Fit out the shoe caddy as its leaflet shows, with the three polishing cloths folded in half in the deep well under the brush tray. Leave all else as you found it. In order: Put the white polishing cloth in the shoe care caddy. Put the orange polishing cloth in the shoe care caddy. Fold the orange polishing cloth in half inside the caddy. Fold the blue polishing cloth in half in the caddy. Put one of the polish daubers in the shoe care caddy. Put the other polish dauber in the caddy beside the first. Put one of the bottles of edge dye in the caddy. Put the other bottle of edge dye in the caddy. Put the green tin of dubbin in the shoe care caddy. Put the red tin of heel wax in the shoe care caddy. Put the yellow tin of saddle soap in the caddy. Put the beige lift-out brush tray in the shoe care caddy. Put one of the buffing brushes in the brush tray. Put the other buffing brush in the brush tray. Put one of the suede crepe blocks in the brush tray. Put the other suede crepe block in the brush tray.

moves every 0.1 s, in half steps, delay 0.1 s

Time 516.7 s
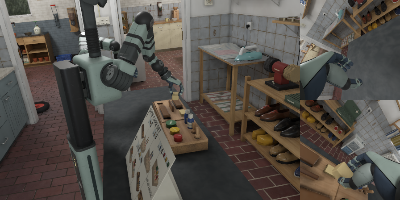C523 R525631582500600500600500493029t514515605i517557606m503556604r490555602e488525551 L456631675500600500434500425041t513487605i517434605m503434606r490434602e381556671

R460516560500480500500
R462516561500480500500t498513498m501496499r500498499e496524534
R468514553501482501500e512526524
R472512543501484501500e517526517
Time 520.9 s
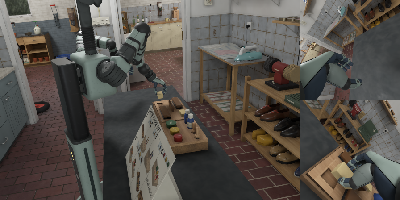C523 R504643621500600500598500518029t514515605i517557605m504556604r490555602e484540582 L447631692500600500434500425041t513487605i517434605m503434606r490434602e372556689

R500528497e520532509
R499528496
R499522496
R499516499
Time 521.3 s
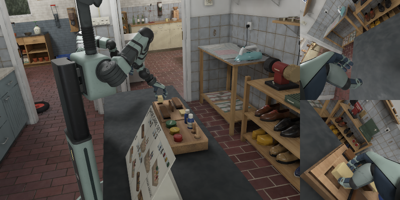C523 R504651621500600500598500518029t514515605i517557605m504556604r490555602e487547584 L447631692500600500434500425041t513487605i517434605m503434606r490434602e372555689

R499512499
R499506496
R499502496
hold
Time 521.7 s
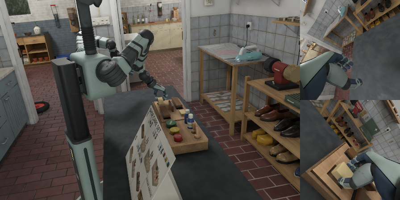C523 R503654621500600500598500519029t514515605i517557605m504556604r490555602e487549586 L447631692500600500434500425041t513487605i517434605m503434606r490434602e372555689

hold
R500500497
R499502499
R499504499500498500500e507510499
R500506500e516516496
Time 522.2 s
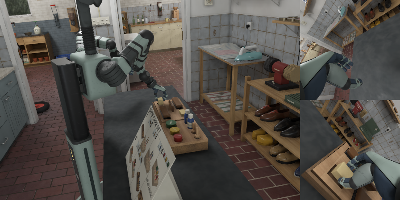C523 R503655621500600500598500519029t514515605i517557605m504556604r490555602e488550586 L447631692500600500434500425041t513487605i517434605m503434606r490434602e372555689

R500506500501496499500e516516496
R499506499e513516499
R499504499500498500500
R499502499
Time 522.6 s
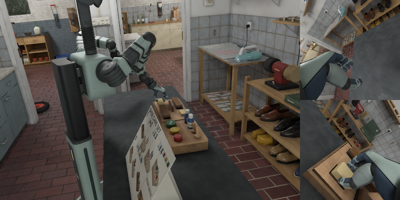C523 R503656621500600500598500521029t514515605i517557605m504556604r490555602e490553585 L447631692500600500434500425041t513487605i517434605m503434606r490434602e372556689

hold
R500500497
hold
Rt501514498i501494499m500496499r499499500
hold
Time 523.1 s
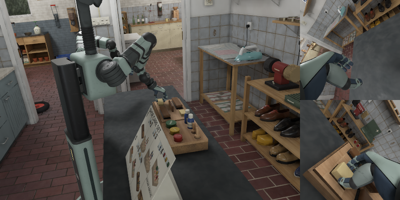C523 R503657621500600500598500521029t514515605i517557605m504556604r490555602e491553585 L447631692500600500434500425041t513487605i517434605m503434606r490434602e372556689

hold
R500502497
R500504497
R497506497
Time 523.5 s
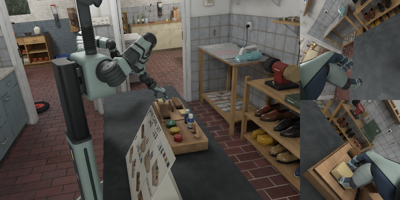C523 R504657621500600500598500521029t514515605i518557606m504556605r489556602e491554585 L447631692500600500434500425041t513487605i517434605m503434606r490434602e372555689

R499506499
R500506497
R500506497t500513497i499493498r501498499
R499506499
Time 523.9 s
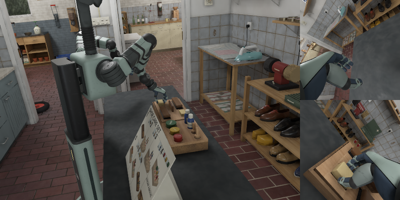C523 R504659621500600500598500521029t514515605i518557606m504556605r489556602e491555586 L447631692500600500434500425041t513487605i517434605m503434606r490434602e372555689

R497504497
R499502496
R500502497
hold
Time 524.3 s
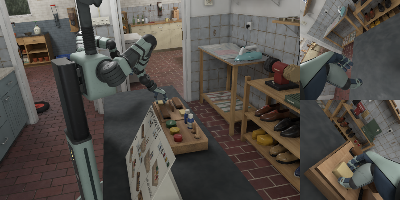C523 R503660621500600500598500521029t514515605i518557606m504556605r489555602e491556586 L447631692500600500434500425041t513487605i517434605m503434606r490434602e372555689

hold
Rt500510499i500495499m500497499r500499500
Rt500503500i500498500m500499500
Rt500499500i500501500m500501500r500501500
hold
Ri500501500m500501500r500502500
Rt500499500i500501500m500501500
Rt500497500i500503500m500503500r500503500
Rt500494499i500509499m500508500r500509500
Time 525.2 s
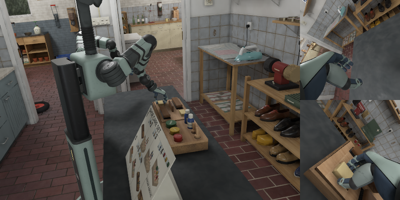C523 R504660621500600500598500521033t514513605i518559606m504558605r489557602e491556586 L447631692500600500434500425041t513487605i517434605m503434606r490434602e372555689

Rt499492499i500511499m500512500r500511500
Rt499494500i500510500m500511500r500511500
Rt499498500r500508500
Rt499501500
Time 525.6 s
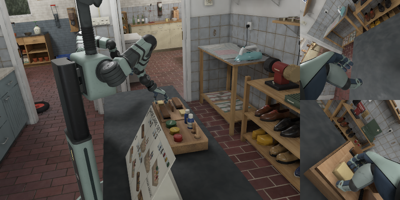C523 R504660621500600500598500521050t514506604i518569605m504568605r489567602e491556586 L447631692500600500434500425041t513487605i517434605m503434606r490434602e372555689

hold
hold
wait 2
R500494497
R500488497
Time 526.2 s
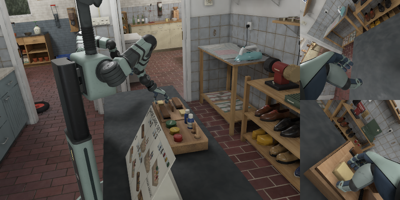C523 R504660621500600500598500521052t513507604i518572606m504571605r489572602e491556586 L447631692500600500434500425041t513487605i517434605m503434606r490434602e372555689

R499480496
R497472497
R499464499
R500460497
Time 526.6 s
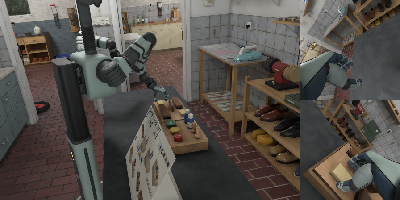C523 R503655621500600500598500521052t513507604i518572606m504571605r489572602e491553585 L447631692500600500434500425041t513487605i517434605m503434606r490434602e372555689

R500456494500498500500
R502454490
R506452483
R509450478500498500500
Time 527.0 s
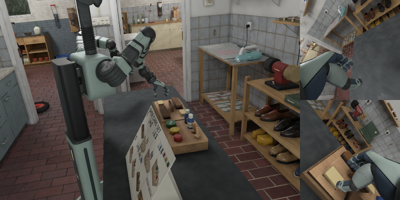C523 R504646620500600500598500522052t513507604i518572606m504571605r489572602e490545581 L447631692500600500434500425041t513487605i517434605m503434606r490434602e372555689

R511448473500496500500
R512446469501496501500
R512446466501496501500
R514448468500496500500
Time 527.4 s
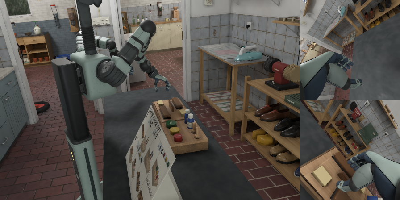C523 R507634615500600500597500525052t513507604i518572606m504571605r489572602e491536571 L447631692500600500434500425041t513487605i517434605m503434606r490434602e372555689

R512454472500496500500
R509460475500496500500
R508472482
R503482489
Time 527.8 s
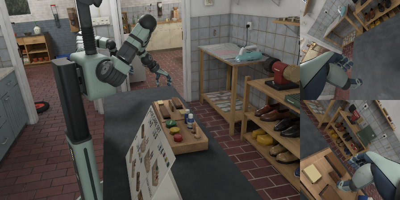C523 R509625609500600500596500528052t513507604i518572606m504571605r489572602e492529559 L447631692500600500434500425041t513487605i517434605m503434606r490434602e372556689

hold
hold
hold
hold
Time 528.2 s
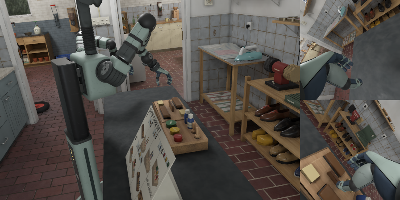C523 R509623609500600500596500527052t513507604i518572606m504571605r489572602e492527557 L447631692500600500434500425041t513487605i517434605m503434606r490434602e372556689

B499500500
B492500500
R499498496 B480500500
B465500500
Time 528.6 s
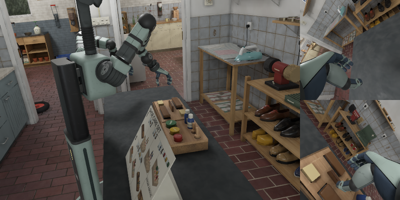C523 R508624608499600500596501527052t513507604i518572606m504571605r489572602e491527556 L446631692500600500434500425041t513487605i517434605m503434606r490434602e371556688

B453500500
B445500500
B441500500
B441500501
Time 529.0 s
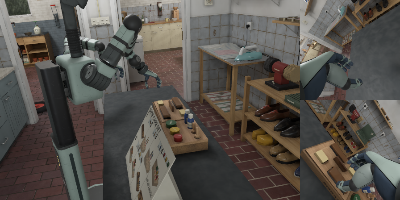C523 R489623595500600500596500528052t513507604i518572606m504571605r489572602e474527546 L427631679501600500434500425041t513487605i517434605m503434606r490434602e354556677

B446500501
B454500500
B465500500
B478500500
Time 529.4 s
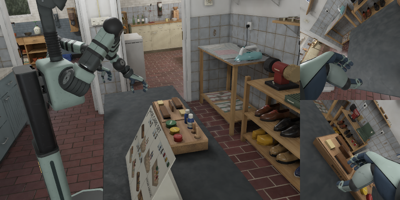C523 R470623583500600500596500527052t513507604i518572606m504571605r489572602e455527533 L408631667500600500434500425041t513487605i517434605m503434606r490434602e335556664

hold
hold
hold
hold
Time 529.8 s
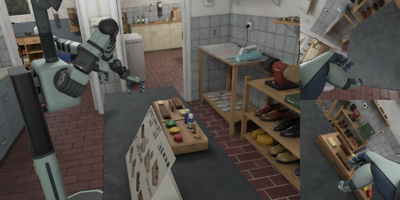C523 R468623581500600500596500528052t513507604i518572606m504571605r489572602e450527530 L405631665500600500434500425041t513487605i517434605m503434606r490434602e330555661

hold
hold
hold
hold
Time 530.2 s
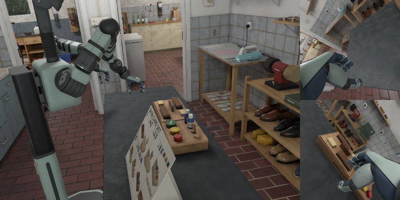C523 R467623581500600500596500528052t513507604i518572606m504571605r489572602e450527530 L405631665500600500434500425041t513487605i517434605m503434606r490434602e330556661

hold
hold
hold
hold
